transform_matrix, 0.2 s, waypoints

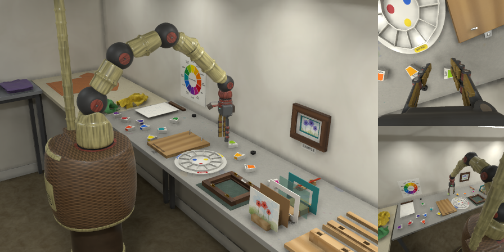R 709 38 902, 1 0 -100, 22 98 0, 56. Base. Camera -385 -1808 1846, 40 83 -38, 90 -44 0
matrix: -0.976 0.216 0.007 0.709 0.216 0.976 -0.004 0.038 -0.008 -0.003 -1.000 0.902; gripper: 0.056
base: 0.000 0.000 0.000

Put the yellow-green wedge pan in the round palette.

matrix: -0.974 0.224 0.006 0.721 0.224 0.974 -0.005 0.035 -0.007 -0.004 -1.000 0.915
